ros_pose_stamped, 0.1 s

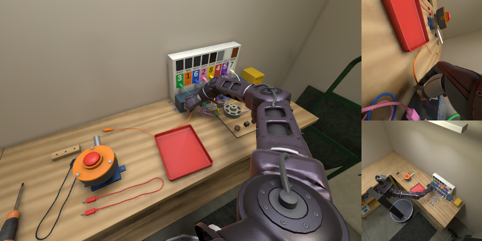R 539 -421 35, 48 -7 -87, 14 99 -1, 0, tips 18 32 104, 15 40 104, 5 38 52, -9 36 47, -18 35 43. Base. Head -37 46. Camera 110 -51 546, 56 -42 -72, -60 -80 0
pose: {position: {x: 0.5390, y: -0.4212, z: 0.0348}, orientation: {x: 0.067, y: 0.966, z: -0.020, w: 0.249}}
gripper: {position: 0.0000}
thumb: {thumb_x: 0.0180, thumb_y: 0.0323, thumb_z: 0.1041}
index: {index_x: 0.0152, index_y: 0.0396, index_z: 0.1044}
middle: {middle_x: 0.0054, middle_y: 0.0376, middle_z: 0.0525}
ring: {ring_x: -0.0088, ring_y: 0.0355, ring_z: 0.0470}
little: {little_x: -0.0183, little_y: 0.0349, little_z: 0.0427}
base: {forward: 0.0000, left: 0.0000, turn_left: 0.000}
head: {pan: -0.644, tilt: 0.803}

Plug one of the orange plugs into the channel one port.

pose: {position: {x: 0.5492, y: -0.4216, z: 0.0380}, orientation: {x: 0.070, y: 0.964, z: -0.020, w: 0.255}}
thumb: {thumb_x: 0.0141, thumb_y: 0.0494, thumb_z: 0.0972}
index: {index_x: 0.0171, index_y: 0.0234, index_z: 0.0964}
middle: {middle_x: 0.0055, middle_y: 0.0376, middle_z: 0.0524}
ring: {ring_x: -0.0090, ring_y: 0.0357, ring_z: 0.0469}
little: {little_x: -0.0180, little_y: 0.0349, little_z: 0.0425}
base: {forward: 0.0000, left: 0.0000, turn_left: -0.001}
